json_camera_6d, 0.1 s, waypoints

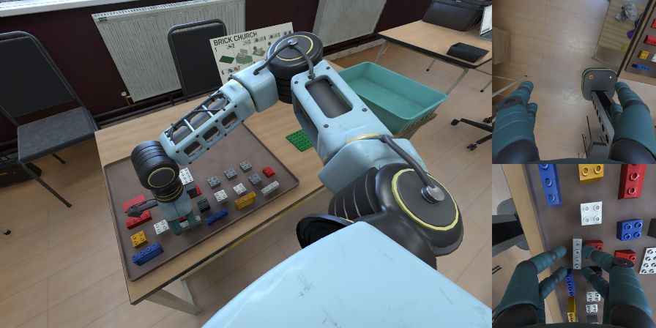R -161 145 525, 0 65 76, -45 -68 58, 21, tips 19 -19 131, 19 18 131, -19 18 131, -19 -19 131. L -483 204 142, 0 64 77, 72 -53 45, 112, tips 19 66 131, 19 -66 131, -19 -66 131, -19 66 131. Head -44 50. Camera 555, 0 -64 -77
{"right": {"position": [-0.161, 0.145, 0.525], "rotation": [-0.892, 0.346, -0.293, -0.453, -0.680, 0.576], "gripper": 0.021, "thumb": [0.019, -0.019, 0.131], "index": [0.019, 0.018, 0.131], "middle": [-0.019, 0.018, 0.131], "ring": [-0.019, -0.019, 0.131]}, "left": {"position": [-0.483, 0.204, 0.142], "rotation": [-0.696, -0.550, 0.461, 0.718, -0.533, 0.447], "gripper": 0.112, "thumb": [0.019, 0.066, 0.131], "index": [0.019, -0.066, 0.131], "middle": [-0.019, -0.066, 0.131], "ring": [-0.019, 0.066, 0.131]}, "head": [-0.769, 0.873]}

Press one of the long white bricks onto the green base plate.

{"right": {"position": [-0.159, 0.141, 0.534], "rotation": [-0.893, 0.344, -0.289, -0.450, -0.683, 0.575], "gripper": 0.020, "thumb": [0.019, -0.019, 0.132], "index": [0.019, 0.018, 0.131], "middle": [-0.019, 0.018, 0.131], "ring": [-0.019, -0.019, 0.131]}, "left": {"position": [-0.483, 0.204, 0.142], "rotation": [-0.705, -0.543, 0.456, 0.709, -0.540, 0.452], "gripper": 0.112, "thumb": [0.019, 0.066, 0.131], "index": [0.019, -0.066, 0.131], "middle": [-0.019, -0.066, 0.131], "ring": [-0.019, 0.066, 0.131]}, "head": [-0.756, 0.874]}
